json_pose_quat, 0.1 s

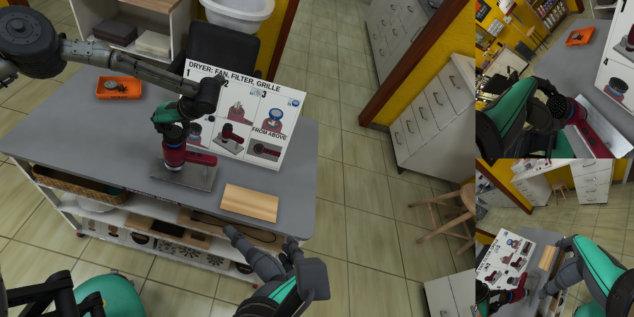R 483 -146 380, 25 83 -50, 78 -48 -39, 96, tips 15 -12 123, 21 106 124, 4 106 125, -13 107 122, -28 104 102. L 512 268 200, -1 0 -100, 54 -84 -1, 52, tips 15 -12 125, 24 -79 125, 6 -79 125, -10 -42 56, -22 -42 51. Base. Camera 322 -208 760, 44 44 -79, 83 -53 16
{"right": {"position": [0.483, -0.146, 0.380], "rotation": [0.381, -0.798, -0.338, -0.321], "gripper": 0.096, "thumb": [0.015, -0.012, 0.123], "index": [0.021, 0.106, 0.124], "middle": [0.004, 0.106, 0.125], "ring": [-0.013, 0.107, 0.122], "little": [-0.028, 0.104, 0.102]}, "left": {"position": [0.512, 0.268, 0.200], "rotation": [0.002, -0.959, -0.282, 0.006], "gripper": 0.052, "thumb": [0.015, -0.012, 0.125], "index": [0.024, -0.079, 0.125], "middle": [0.006, -0.079, 0.125], "ring": [-0.010, -0.042, 0.056], "little": [-0.022, -0.042, 0.051]}, "base": [0.000, 0.000, 0.000]}

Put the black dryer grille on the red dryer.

{"right": {"position": [0.483, -0.146, 0.379]}, "left": {"position": [0.513, 0.268, 0.196], "gripper": 0.037, "thumb": [0.016, -0.029, 0.123], "index": [0.023, -0.070, 0.124], "middle": [0.006, -0.069, 0.123]}}
